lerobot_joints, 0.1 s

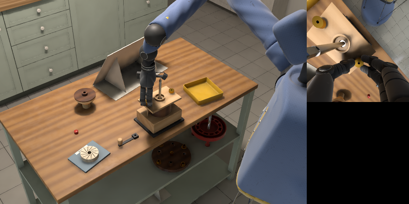R joints 121 25 -116 115 -67 19 67, 675 -56 1019, 1 0 -100, -36 93 0, 14, tips 0 -19 175, 15 17 177, -15 17 177. Torso joints 660. Camera 24 1093 2122, 36 -67 -64, -87 -49 1
{"j1.pos": 120.6, "j2.pos": 24.8, "j3.pos": -116.1, "j4.pos": 115.1, "j5.pos": -67.2, "j6.pos": 19.0, "j7.pos": 66.9, "grip.pos": 9, "thumb_x.pos": 0.0, "thumb_y.pos": -18.8, "thumb_z.pos": 175.1, "index_x.pos": 15.2, "index_y.pos": 17.5, "index_z.pos": 177.0, "middle_x.pos": -15.2, "middle_y.pos": 17.1, "middle_z.pos": 176.6, "t1.pos": 659.9}

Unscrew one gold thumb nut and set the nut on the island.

{"j1.pos": 122.0, "j2.pos": 24.3, "j3.pos": -118.1, "j4.pos": 115.2, "j5.pos": -65.0, "j6.pos": 19.8, "j7.pos": 43.3, "grip.pos": 0, "thumb_x.pos": 0.0, "thumb_y.pos": -6.0, "thumb_z.pos": 170.1, "index_x.pos": 15.2, "index_y.pos": 7.4, "index_z.pos": 174.0, "middle_x.pos": -15.2, "middle_y.pos": 9.1, "middle_z.pos": 174.6, "t1.pos": 660.4}
